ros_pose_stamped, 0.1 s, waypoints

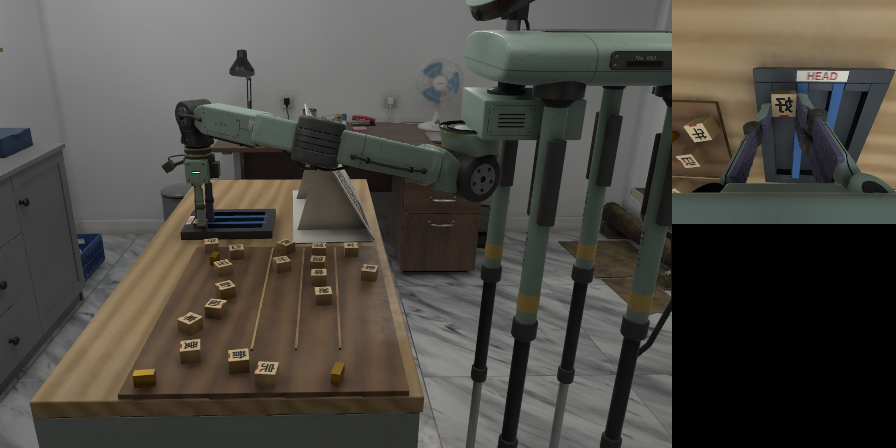R 837 -80 46, 0 3 -100, 4 -100 -3, 29. Base. Camera 519 1206 508, 0 -94 -35, -100 0 0
pose: {position: {x: 0.8372, y: -0.0797, z: 0.0455}, orientation: {x: -1.000, y: -0.021, z: 0.000, w: 0.017}}
gripper: {position: 0.0290}
base: {forward: 0.0000, left: 0.0000, turn_left: 0.000}

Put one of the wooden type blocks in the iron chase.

pose: {position: {x: 0.8372, y: -0.0777, z: 0.0415}, orientation: {x: -1.000, y: -0.021, z: -0.002, w: 0.004}}
gripper: {position: 0.0332}
base: {forward: 0.0005, left: -0.0003, turn_left: 0.000}
